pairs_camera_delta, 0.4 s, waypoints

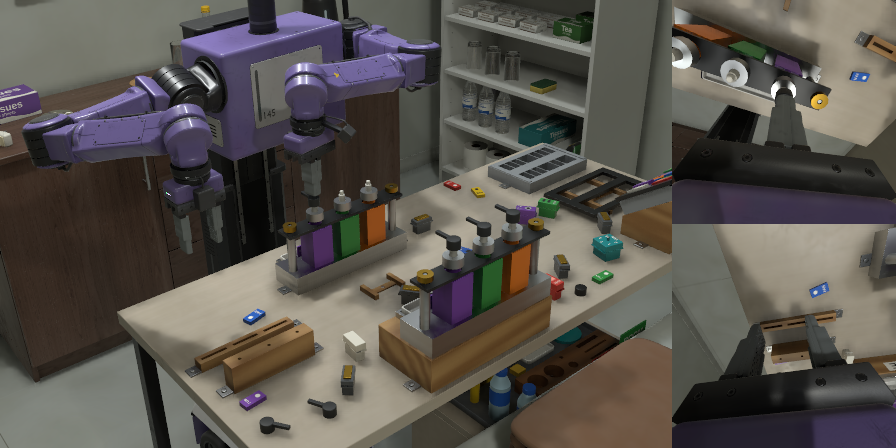R -242 28 1505, 5 88 47, 79 -32 52, 50. L -46 -71 1665, 5 88 47, -67 38 -64, 0. Base. Camera 926, -5 -88 -47

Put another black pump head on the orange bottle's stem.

R: position x=+0 y=+1 z=+0 | L: position x=+0 y=-9 z=-5 grip=+34
